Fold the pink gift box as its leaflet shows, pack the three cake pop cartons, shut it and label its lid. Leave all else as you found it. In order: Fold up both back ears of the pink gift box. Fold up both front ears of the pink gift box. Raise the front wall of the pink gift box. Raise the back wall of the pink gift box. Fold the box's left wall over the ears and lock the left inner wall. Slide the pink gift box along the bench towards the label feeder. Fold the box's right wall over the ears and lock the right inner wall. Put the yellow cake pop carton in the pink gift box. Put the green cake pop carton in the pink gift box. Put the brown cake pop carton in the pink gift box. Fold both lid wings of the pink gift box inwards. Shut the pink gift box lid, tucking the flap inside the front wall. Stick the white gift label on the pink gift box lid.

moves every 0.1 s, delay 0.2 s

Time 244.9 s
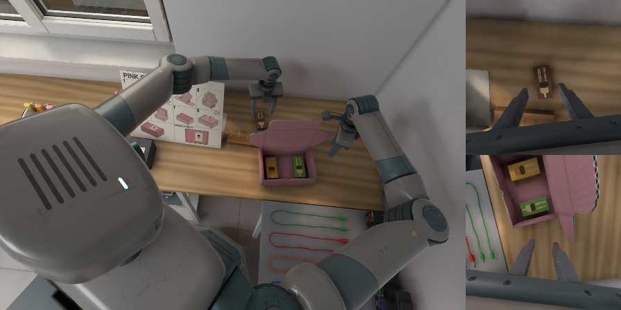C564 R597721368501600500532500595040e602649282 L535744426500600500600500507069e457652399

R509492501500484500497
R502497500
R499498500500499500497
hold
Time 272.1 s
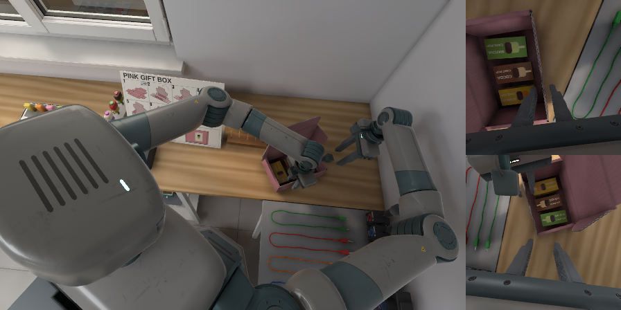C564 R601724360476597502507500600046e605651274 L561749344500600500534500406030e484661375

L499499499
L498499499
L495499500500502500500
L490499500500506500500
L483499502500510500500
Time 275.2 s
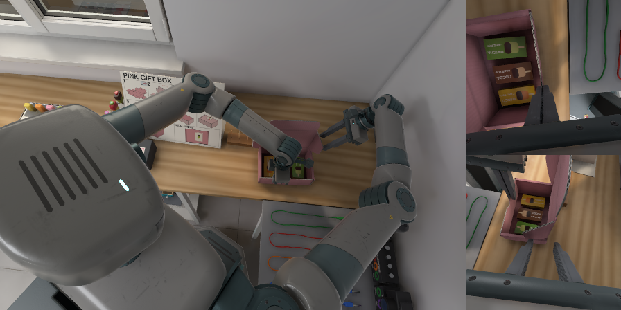C564 R588726377450586503506500600046e592655296 L544749348500600500494500400002e471660387

R476499502500500502500
R479498503500500500478e497501504
R483499503
R488499504500500500469
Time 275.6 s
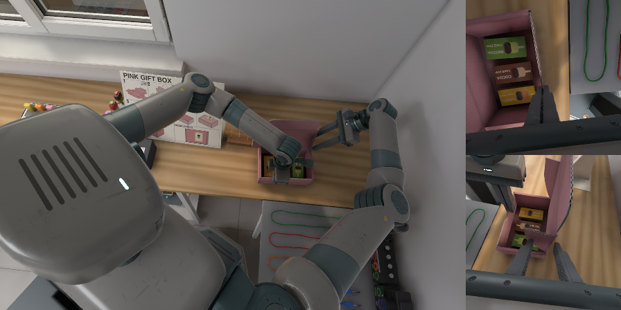C564 R580727378442581504506500600046e591659295 L543749348500600500494500400002e471660387

R489500504
R488500504
R487501504
R488501504
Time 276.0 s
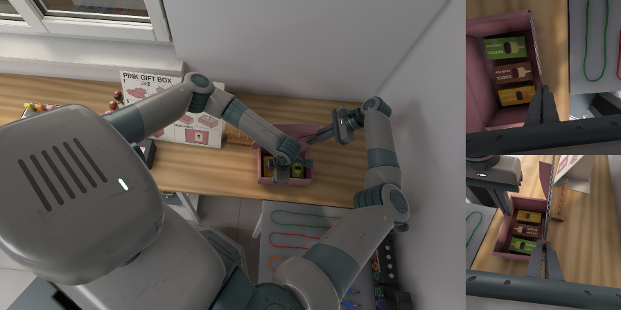C564 R576726380442581504506499600007e591659296 L543749348500600500495500400002e471660387

R489501502499501501497
R491501500499501501505
R492501499
hold
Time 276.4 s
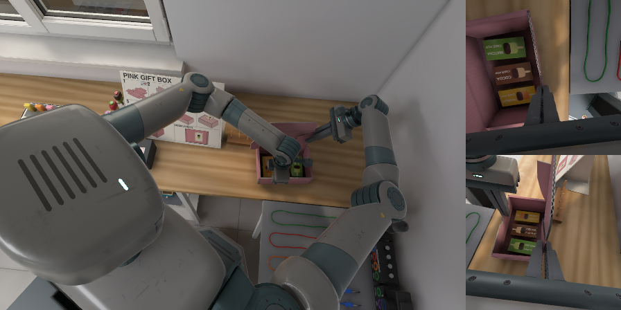C564 R575726382442581504505499600006e590659298 L543749348500600500497500400002e471660388

R493501498
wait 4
L502499499501503500527
Le505496498
R495501499499501500507
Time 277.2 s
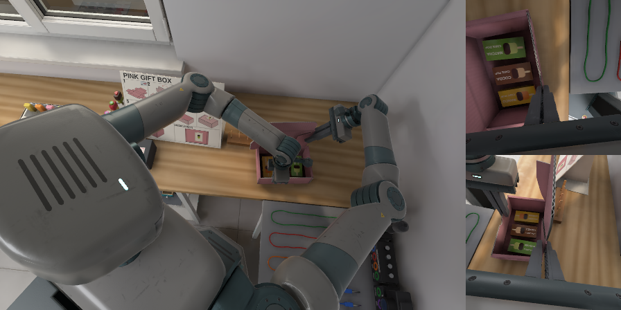C564 R574726382442582504506499600007e590659297 L543749348500600500497500400003e471660388

L499499500500502500500
L498490501500501500516
L497470502
L489456504500500498500
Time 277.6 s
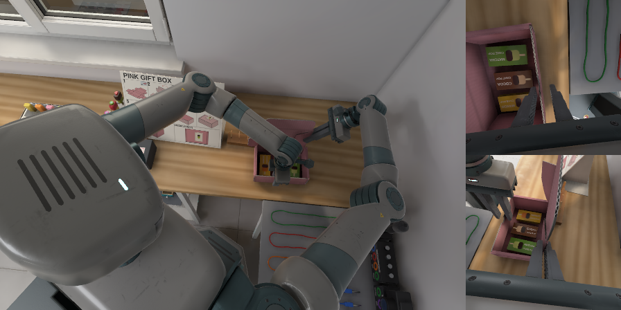C564 R573727382441581504506500600005e589659298 L544749348500600501494501400043e472659387

L472457505500500495500
L455466507499500493500e452483534
L445472509499500491500
L444475513499500490500
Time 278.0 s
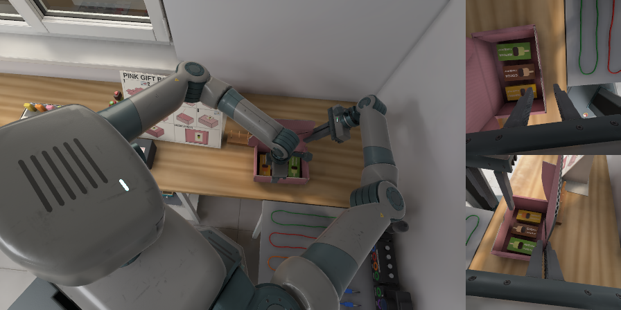C564 R573727382441581504506500600005e589659298 L539736349503600501494501400046e468653392

L446477519499500490500
L452479529499500490500
L458481539499500490500
L470486547500500491500e430485516
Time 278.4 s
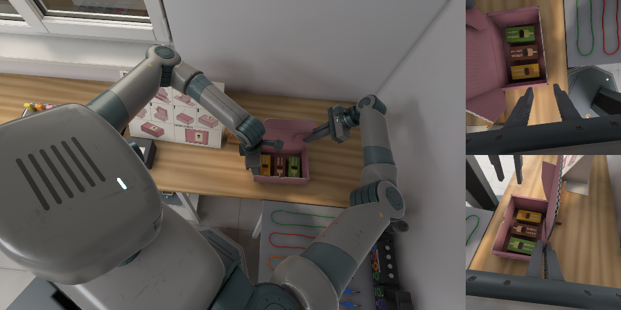C564 R573727382441581504506500600005e589659298 L521728355516599500494501400046e447649405

R499500498 L487493551500500491500e446486510
L501499553500500491500e460491505
L509502554500500492500e470497502
R499500498 L514502545500500490500e477501500
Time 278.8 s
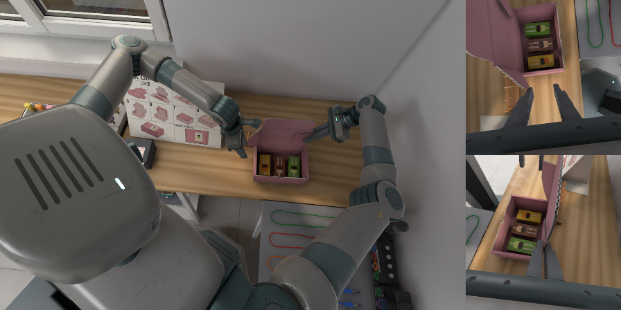C564 R573727382442581504506500600006e589659298 L512724371527596499494500400045e423645411

L520502525500500488500e486508498
L525502506500500486500e492516496
L529502494500500484500e496522494
R496500497500497501490 L530503493500500483500
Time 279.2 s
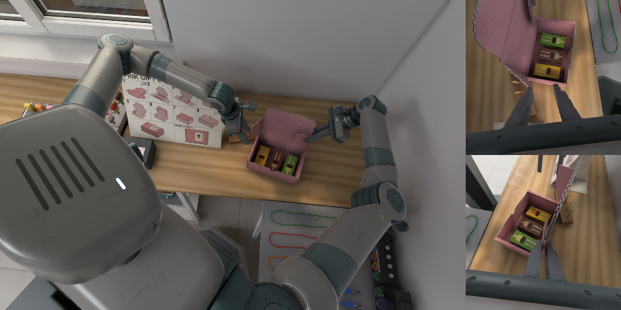C564 R573727382442582505509500600010e590659296 L517725384538593497494500400045e413644412

R497500497500497501495 L530503494500500483500
R497500497500496501495 L528503497500500486500
L527503499
L525503501
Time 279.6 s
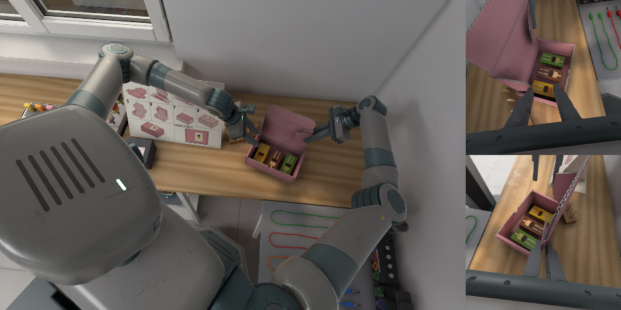C564 R573727382442581506510499600011e590660296 L527725382555584496494500400045e411651410

L523502502
L519501502500499500479
L513500500
L509501501501500500476
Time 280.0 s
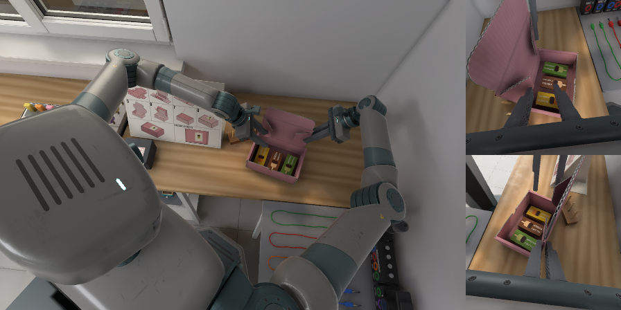C564 R573727382442581505508499600009e590660297 L535726382559581496494500400044e415655409

R498500498500499500500 L509500503
L509500504
L508500503
R499500498500499500508 L505500502
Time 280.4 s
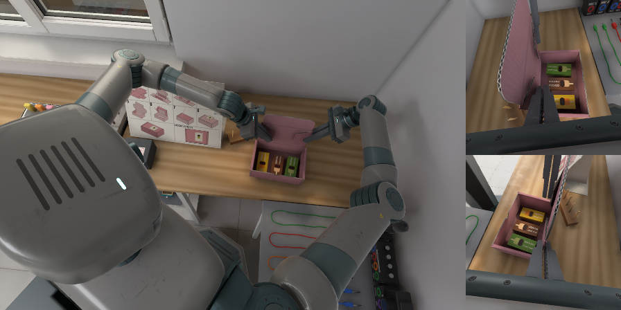C564 R573727382442581504507500600005e590660297 L538726383558581497494501400003e418655409

hold
hold
hold
hold
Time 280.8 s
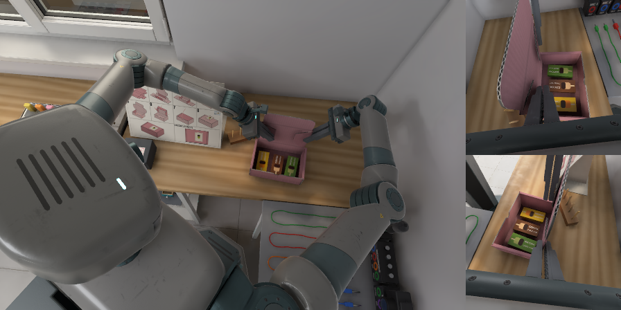C564 R573727382442581505507499600006e590660297 L540727384558581497494501400003e420655408

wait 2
L491499494500508499500
L481498488500516500500
L472491482500515503500e485477508
L471482477501509506500
L477468478502503511500
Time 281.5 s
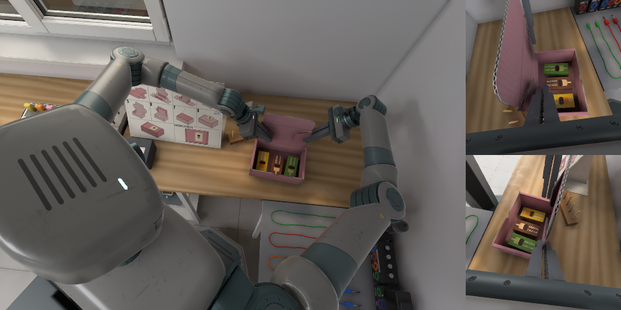C564 R573727382441581504507499600006e589660297 L537727382558581491483501401003e418654409

L486456482502501514500
L499447488503500517500
L509444493503500518527e551446505
L517444498503500519500e560444500
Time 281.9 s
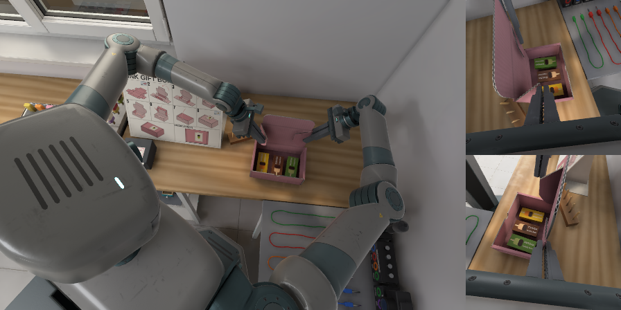C564 R573727382441581504506500600005e589660297 L529716376547588490479501402003e418644412

L523446502504500520540
L526451509504500520530
L529457517504501519521
L530468528503500517500
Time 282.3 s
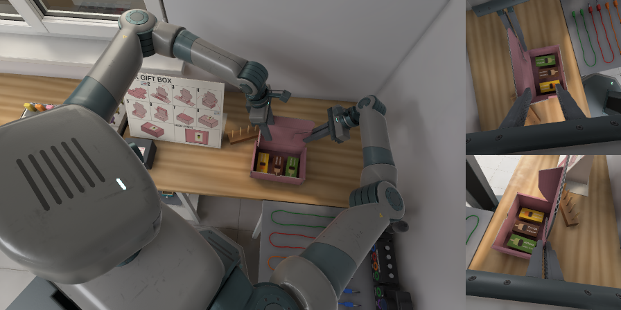C564 R572727382441581504506500600005e589660297 L535697376527596495479501402060e436626412

L531478538503500515500
L531489545503500512500
L530497549502500510500e547497476
L526505548
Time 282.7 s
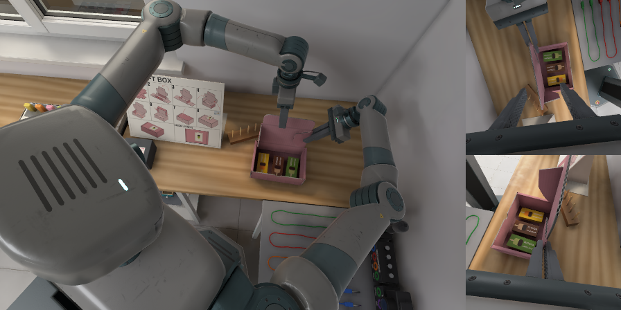C564 R573727382441581504506500600005e589660297 L547687386507600498478500402076e456614406

L521512542
L513519528
L506523513
L500520497
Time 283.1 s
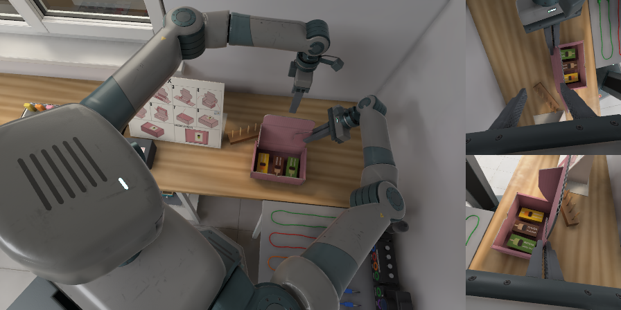C564 R573727382441581504506500600005e589659297 L556689401499600499478499402076e470614398

R499500499500500499500 L496513485
L494508477
L494507474501500500500
L494510473e499503500
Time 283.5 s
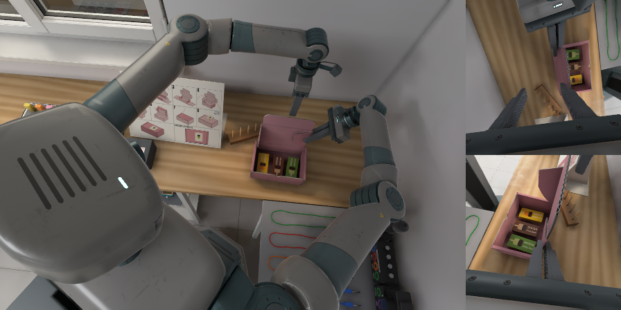C564 R573727382441581504506500600005e589659297 L557695399500600500478500402076e472619397

L494515474
L494522477
L494528480
L495532486
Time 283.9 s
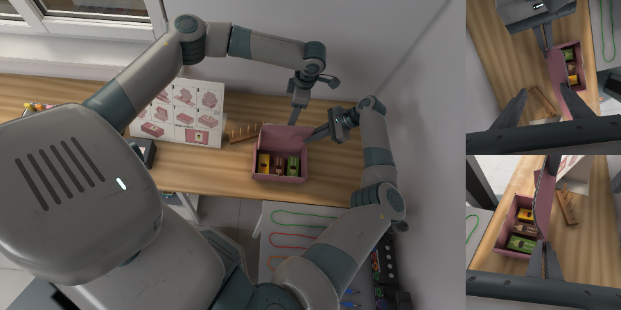C564 R573727381442581504506499600006e589659297 L555698391500600501479501402075e471619398

R499499500499500500518 L496533491500500500474
R497499498 L496527492
R495498496499500500525 L495518489
R495499491500500499500 L496509490
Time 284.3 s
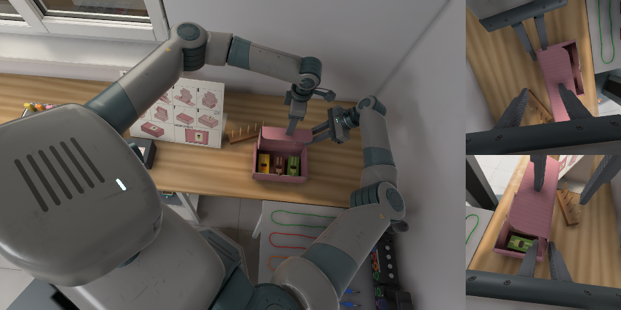C564 R573727382441581504506499600024e589659297 L554708386500600499479499402053e471625398

R497500487500500497520
R502502485500500495500
R510503486500500493508
R526504489499500487500
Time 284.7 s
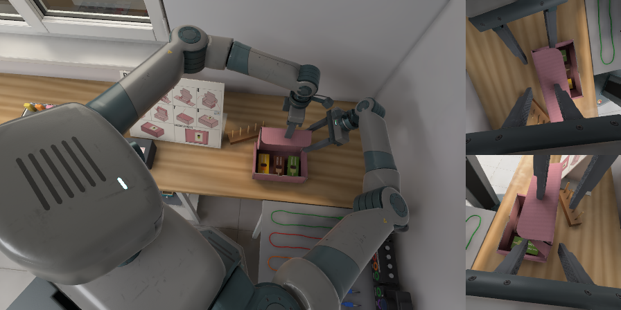C564 R572727379443582504506499600068e591660294 L553710383500600500479500402050e470627398

R538505490499500483460
R530510483499500482460
R512515473499500484460e516499475
R498519465500500487464
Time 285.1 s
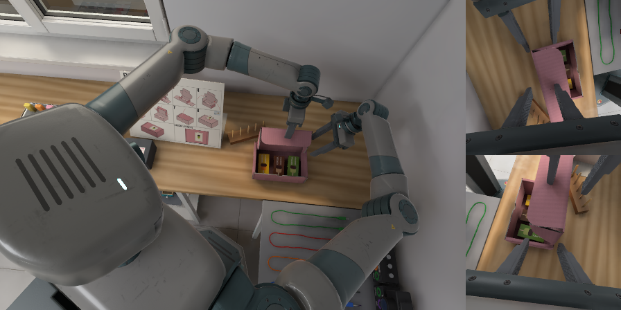C564 R581729374456590503506500600049e595659289 L553710383500600499479500402050e470627398

R492519463500500489500
R493513473500500492500
hold
R497501496
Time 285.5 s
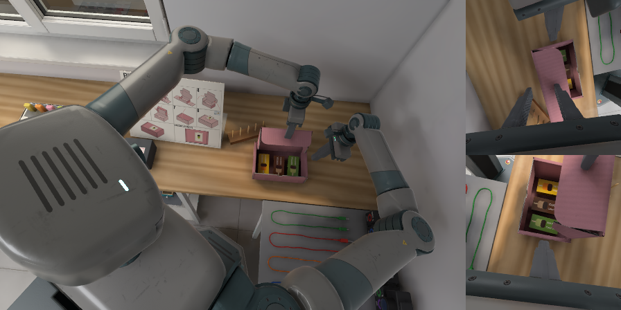C564 R581736363471596502506499600000e600659278 L553710383500600500479500402049e470627398

hold
hold
hold
hold
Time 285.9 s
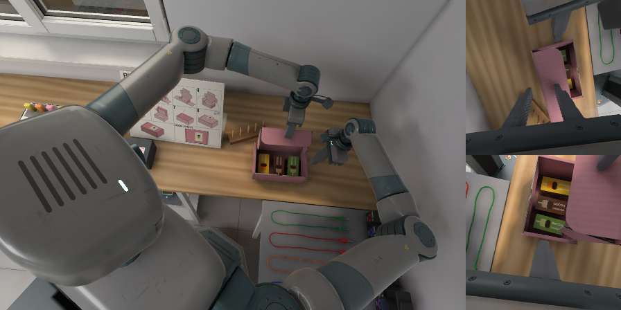C564 R581737361473596502506500600000e601660275 L553710383500600499479500402050e470627398

R493508498499503497500 L497503494502494500493e503498498
R489517496499505494500 L497505488503489500500
R489524496499504494500 L497506485504489500500
R494523497 L498508485504493499500
R498516498 L498511484506497499500
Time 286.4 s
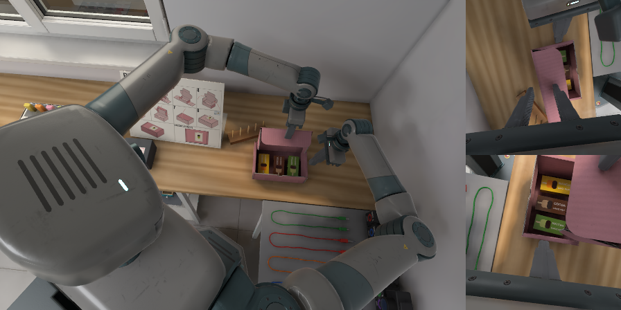C564 R579739361476597502509500600000e601661275 L553711381500600501484501401043e471626397

L498514481509499499500
L498519478511500499500
L498523477512500499500
L498527478512500499500
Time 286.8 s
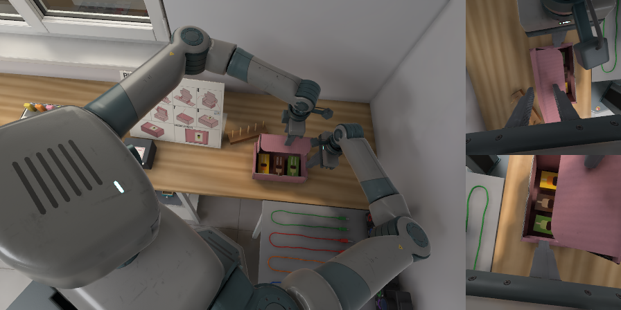C564 R578744360479598502511500599000e600663275 L552713375501600507490507401043e473627396

L498530479512500499500
L498532483512500499500
L498533486512500499500e521515481
L498531489512500500500
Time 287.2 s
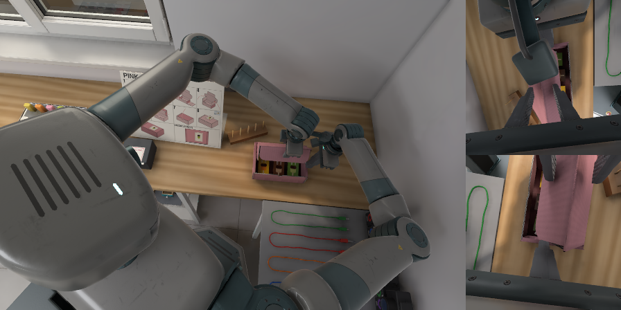C564 R578744360478598502511500599000e600663276 L551721367503598520490520403043e478630392

L499528492511500500504
L499525493
L499521494
L499517495
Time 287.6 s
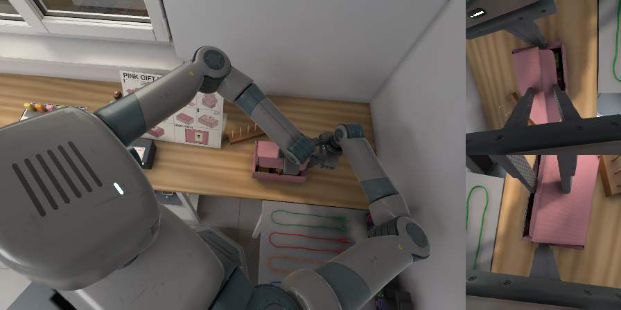C564 R578744361478598502511500599000e600663276 L551731362503594533490533406047e485634385

L498514494498499500522
L498510486493499500500
L498505478487500500500
L498506477482500501500
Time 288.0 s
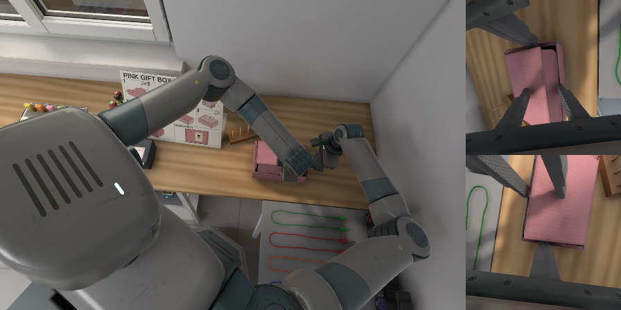C564 R578744361478598502511500599000e600663276 L551738359503593535490536407070e487639382

L498508482480500501500
L498511490481500501500
L499512494483500501500
L499510496487500501500
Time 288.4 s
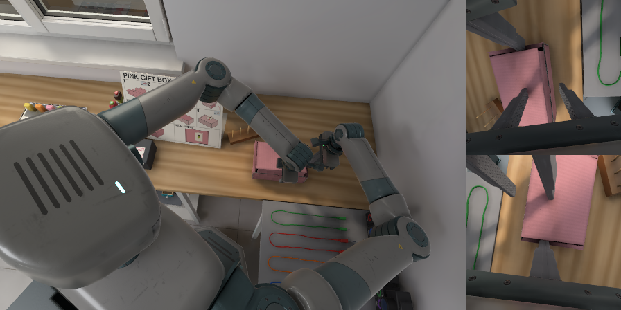C564 R578744361478598502510500599000e600663276 L550740353502598519490519402070e483643384

L499507498491500501500
L499508498494500500500
hold
hold
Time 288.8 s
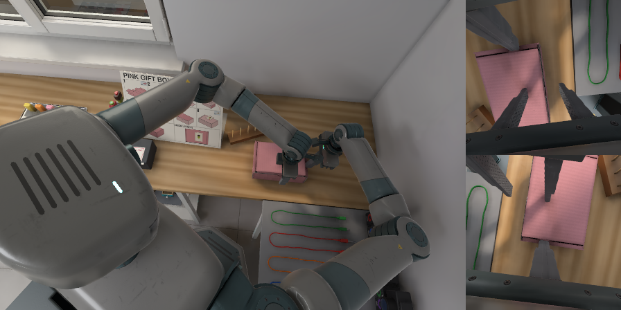C564 R578744361478598502510500599000e600663276 L550742352500600504490504401071e479646387

hold
L503497507505501500493e506491498
L507487516512501499489
L510488518518501499500
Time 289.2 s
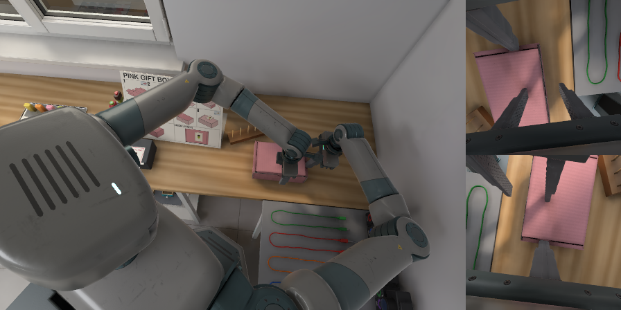C564 R578744361478598503511500599000e600663276 L550742352501600503490503401070e479646387

L510493515519500499500
L507499508514500499500
hold
hold
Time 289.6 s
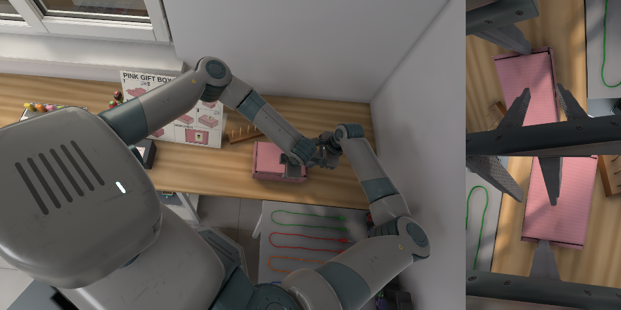C564 R578744361478598502510500599000e600663276 L553739357502597522489522403059e484641384

hold
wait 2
L500501504
L500502507499501499500
L499500508
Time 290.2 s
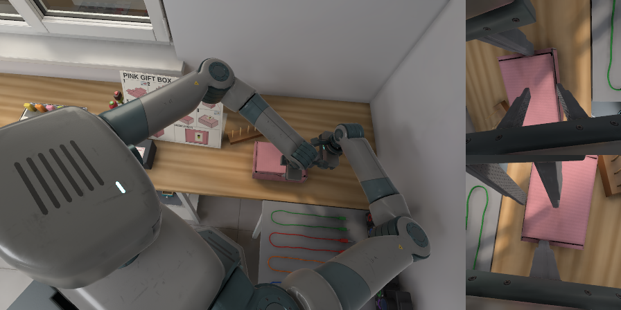C564 R578744361478598502510500599000e600663276 L554739358503596526489526404059e486641382

L499495506
L499490506
L499485505
L499482506
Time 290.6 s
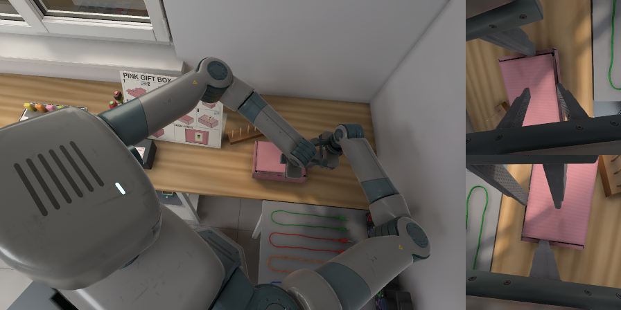C564 R578744361478598503511500599000e600663276 L554739359503597525489525404060e485641383

L499480506
L499479507503500500500
L500479508505500500500e504483500
L500479508507500500500
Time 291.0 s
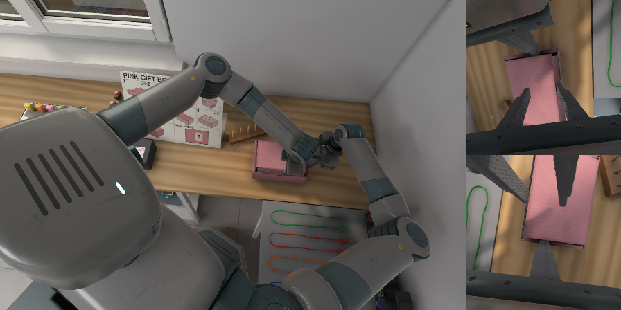C564 R578744361478598503511500599000e600663276 L554734360504597525489525404060e485637385

L500480509507499499500
L500481509508499499500
L500481508507500499500
L499475503504500500500
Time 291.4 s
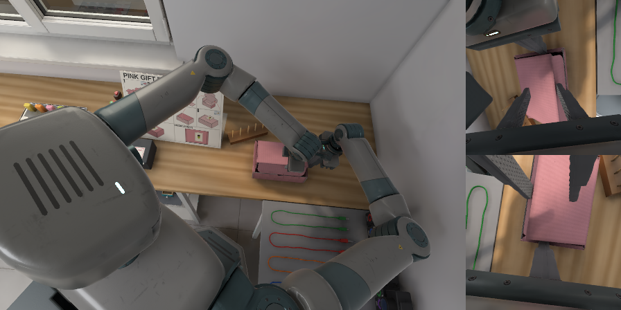C564 R578744361478598502511500599000e600663276 L555727362504595531489531406060e486632385

L498468495500500500500
L498460488498500500500e499474503
L497458485
L498469488
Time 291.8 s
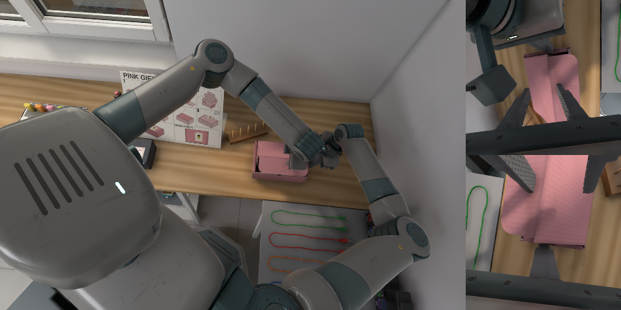C564 R578744361478598502511500599000e600663276 L555719363504593535489536407059e486626385

hold
L499495498
hold
hold
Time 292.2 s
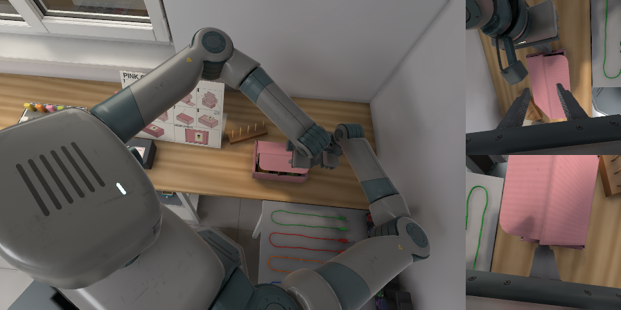C564 R578744361478598502511500599000e600664276 L554708359505594534489534407059e487619385

hold
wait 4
R499492493504507502500 L481500505495500498460
R498479488508515506500 L463500508490501495460
R496475482513523511500e520499439 L449499511486501493460
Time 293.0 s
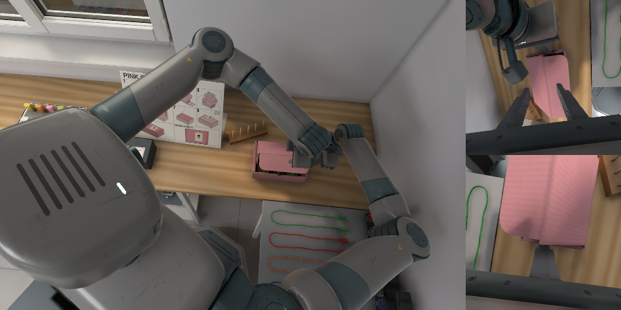C564 R578744361478598503511500599000e600664275 L554708359504594534489534407058e487619385

R494477480517527514500 L444498510484502492480
R495485477519530516500 L443498510484502493500
R497489476519531517500 L445502510484502493500e420510535
R498492477519531517500 L450513510486501494500
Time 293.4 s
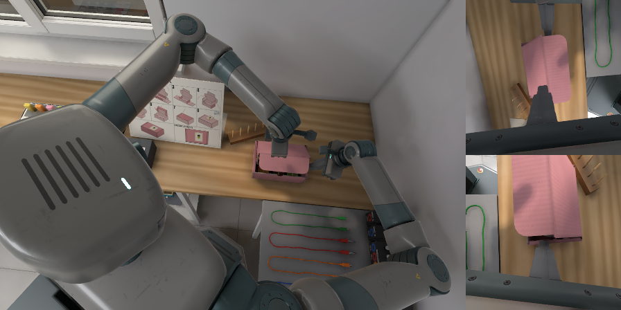C564 R577737355470592525537487592000e605664258 L538708364512598518489519402000e468620399

R498493477520531517500 L456525509487501494500
R495495478520531516500 L467539506490501496500
R492495479520531516500 L479548504
R487496484518528515500 L492551501497500499500
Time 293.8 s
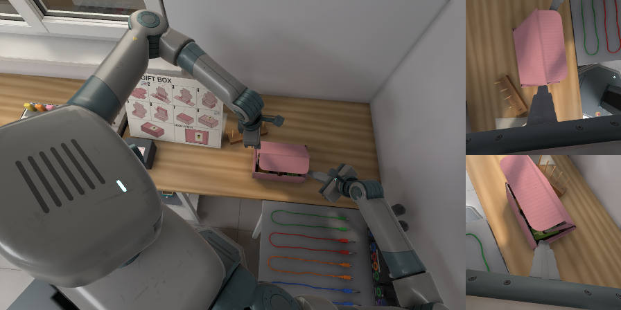C564 R576735347470577556571479567000e605666229 L522713367519598501489504401000e442625411

R484498489517526514500e473527457 L502551500
R481499495516524513500e463540465 L507547499
R479500501516524513500e450554469 L507541499
R478501505516524513500e433567473 L505535500
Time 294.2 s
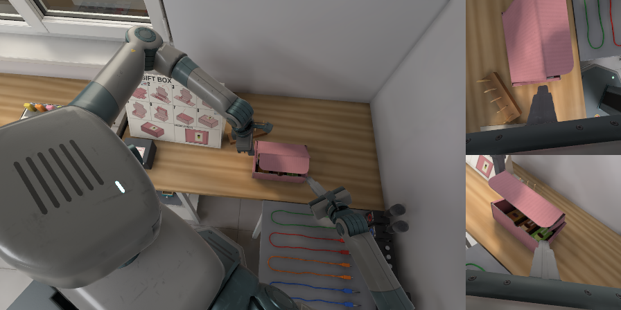C564 R572734342482558579592481535000e598672209 L520730368520598497488500401000e435638411

R479502508516526514500e415575477 L503529499
R480502509517528514500e397577483 L500524499
R487508518514524511500e408566502 L498517499
R495517534e440549527 L498509500
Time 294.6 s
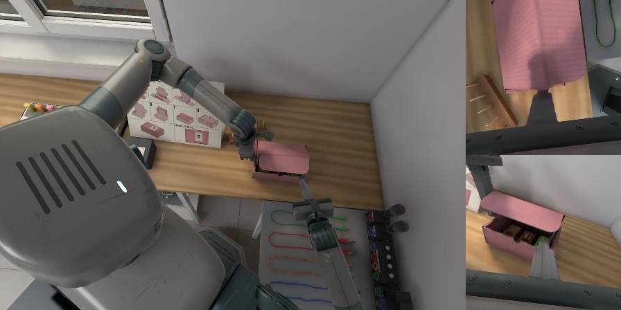C564 R565734345498540592600492506000e578692200 L522742368520598497488499401000e438646408

R502523549e472533548
R505525557501502501500e491523557
R504522554e498516555
R503517546
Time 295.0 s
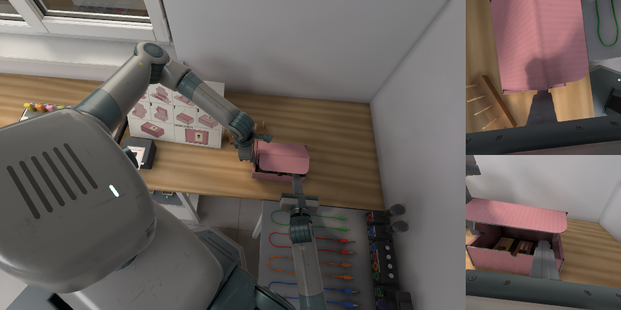C564 R564740356511531594599500488000e555710206 L522744368522598497488500401000e438648408

R501512535499500500500
R502510525497500500500
R501511514492500500500
R501514506486500501500
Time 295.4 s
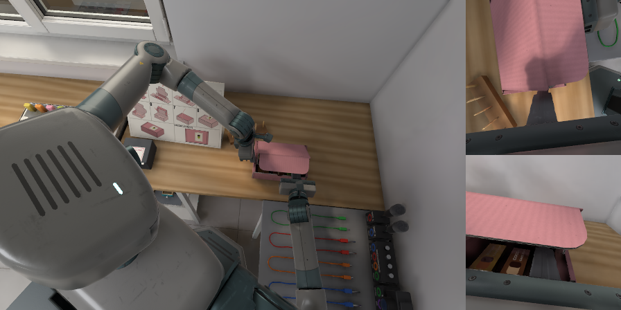C564 R565746371511531594599500488000e554715222 L522744368522598497488500401000e438648408

R499516500482500502500
R500517497480500502500
R499515496483500501500
R499510497488500501500
